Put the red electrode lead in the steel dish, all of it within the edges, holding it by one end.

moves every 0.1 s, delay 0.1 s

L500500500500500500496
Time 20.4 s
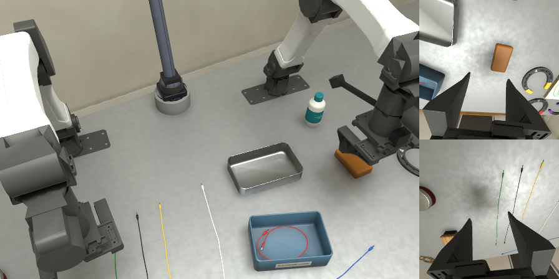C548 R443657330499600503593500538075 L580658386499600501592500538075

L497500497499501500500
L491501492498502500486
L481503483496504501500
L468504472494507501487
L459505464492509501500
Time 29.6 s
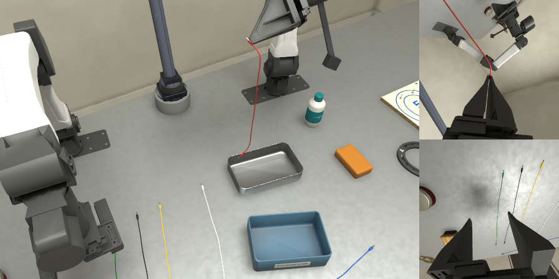C548 R443657330499600503593500538075 L518592388406521474504430429004

hold
hold
hold
hold
hold
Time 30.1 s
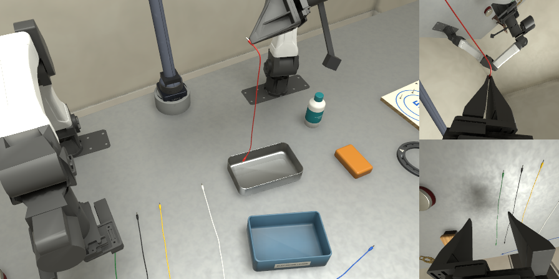C548 R443657330499600503593500538075 L518592388406521474504430429004

hold
hold
hold
hold
hold
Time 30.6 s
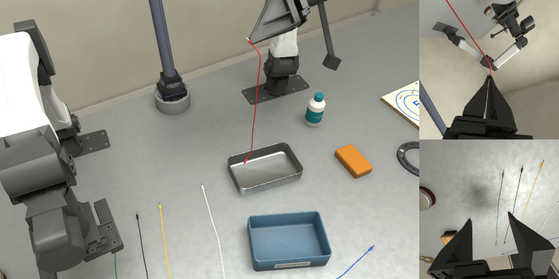C548 R443657330499600503593500538075 L518592388406521474504430429004

hold
hold
hold
hold
L501499499
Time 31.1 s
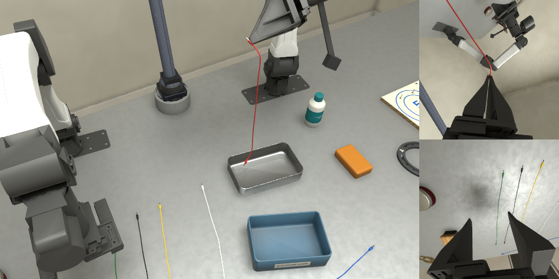C548 R443657330499600503593500538075 L518592388406521474504430429004

L502501497
L503504492
L503508489498501500500
L503515488496501501500
L502522489493501501500
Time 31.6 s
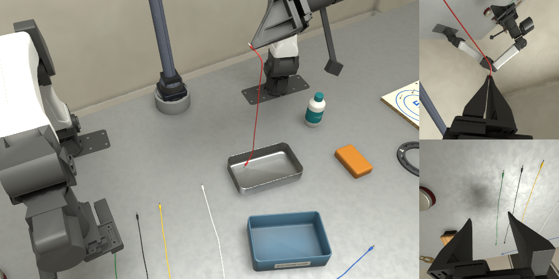C548 R443657330499600503593500538075 L519594385406521474503428430004

L503533490489500502500
L506540491487499501500
L513544490489496500500
L519544486493494498500
L522540484499493497500
